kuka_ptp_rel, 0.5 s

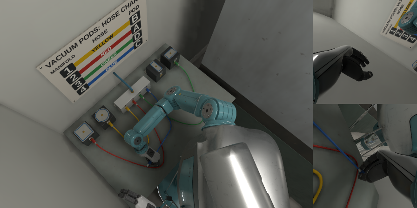R joints 28 34 -52 105 80 -90 -109, 277 -104 65, 11 25 -96, -91 41 0, 10, tips 14 33 125, 24 58 126, 6 58 126. L joints -23 10 -27 133 -52 -5 35, 374 55 270, 89 -25 -39, -31 32 -89, 25, tips 15 -26 124, 24 -67 126, 6 -67 125. Torso joints 437. Base. Camera 251 -6 1181, 1 -35 -94, -100 -4 1

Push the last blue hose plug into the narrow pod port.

R: PTP_REL {A1 -9.11, A2 10.60, A3 6.97, A4 9.45, A5 -1.38, A6 10.82, A7 5.99}
R: GRIP(0.0)
